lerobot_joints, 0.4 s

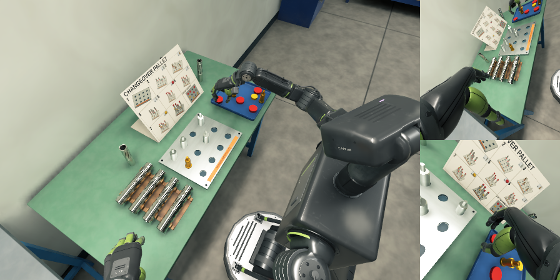R joints 38 52 -23 93 54 -74 10, 552 -371 135, 0 0 -100, 99 12 0, 40, tips 15 19 125, 24 74 125, 6 75 125, -10 40 66, -22 39 59. L joints 101 91 -72 107 115 -83 -23, 371 386 338, 0 -1 -100, -71 71 -1, 96, tips 15 12 123, 21 -106 124, 4 -106 125, -13 -107 122, -28 -104 102. Torso joints 447. Base. Camera 194 352 977, 28 -48 -83, -86 -50 0
{"right_j1.pos": 38.1, "right_j2.pos": 52.3, "right_j3.pos": -23.3, "right_j4.pos": 92.9, "right_j5.pos": 53.7, "right_j6.pos": -73.5, "right_j7.pos": 10.1, "right_grip.pos": 42, "right_thumb_x.pos": 14.6, "right_thumb_y.pos": 19.0, "right_thumb_z.pos": 124.7, "right_index_x.pos": 23.7, "right_index_y.pos": 74.3, "right_index_z.pos": 125.4, "right_middle_x.pos": 6.3, "right_middle_y.pos": 74.6, "right_middle_z.pos": 125.1, "right_ring_x.pos": -10.1, "right_ring_y.pos": 40.0, "right_ring_z.pos": 66.1, "right_little_x.pos": -21.7, "right_little_y.pos": 38.7, "right_little_z.pos": 59.1, "left_j1.pos": 100.8, "left_j2.pos": 90.6, "left_j3.pos": -71.9, "left_j4.pos": 107.3, "left_j5.pos": 114.9, "left_j6.pos": -83.1, "left_j7.pos": -23.1, "left_grip.pos": 100, "left_thumb_x.pos": 15.0, "left_thumb_y.pos": 12.0, "left_thumb_z.pos": 123.1, "left_index_x.pos": 21.1, "left_index_y.pos": -105.7, "left_index_z.pos": 124.2, "left_middle_x.pos": 4.0, "left_middle_y.pos": -106.2, "left_middle_z.pos": 125.3, "left_ring_x.pos": -12.5, "left_ring_y.pos": -106.9, "left_ring_z.pos": 121.5, "left_little_x.pos": -28.1, "left_little_y.pos": -104.4, "left_little_z.pos": 102.2, "t1.pos": 447.4, "forward.pos": 0.0, "left.pos": 0.0, "turn_left.pos": 0.0}

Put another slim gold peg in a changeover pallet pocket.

{"right_j1.pos": 38.3, "right_j2.pos": 56.6, "right_j3.pos": -19.5, "right_j4.pos": 80.7, "right_j5.pos": 56.6, "right_j6.pos": -69.7, "right_j7.pos": 3.5, "right_grip.pos": 42, "right_thumb_x.pos": 14.7, "right_thumb_y.pos": 18.9, "right_thumb_z.pos": 124.7, "right_index_x.pos": 23.7, "right_index_y.pos": 74.4, "right_index_z.pos": 125.4, "right_middle_x.pos": 6.3, "right_middle_y.pos": 74.7, "right_middle_z.pos": 125.1, "right_ring_x.pos": -10.2, "right_ring_y.pos": 40.1, "right_ring_z.pos": 65.3, "right_little_x.pos": -21.4, "right_little_y.pos": 38.7, "right_little_z.pos": 59.2, "left_j1.pos": 100.8, "left_j2.pos": 90.6, "left_j3.pos": -71.9, "left_j4.pos": 107.3, "left_j5.pos": 114.8, "left_j6.pos": -83.2, "left_j7.pos": -23.1, "left_grip.pos": 100, "left_thumb_x.pos": 15.0, "left_thumb_y.pos": 12.0, "left_thumb_z.pos": 123.1, "left_index_x.pos": 21.1, "left_index_y.pos": -105.6, "left_index_z.pos": 124.2, "left_middle_x.pos": 4.0, "left_middle_y.pos": -106.2, "left_middle_z.pos": 125.3, "left_ring_x.pos": -12.6, "left_ring_y.pos": -106.9, "left_ring_z.pos": 121.5, "left_little_x.pos": -28.2, "left_little_y.pos": -104.4, "left_little_z.pos": 102.2, "t1.pos": 447.4, "forward.pos": 0.0, "left.pos": -0.1, "turn_left.pos": 0.0}
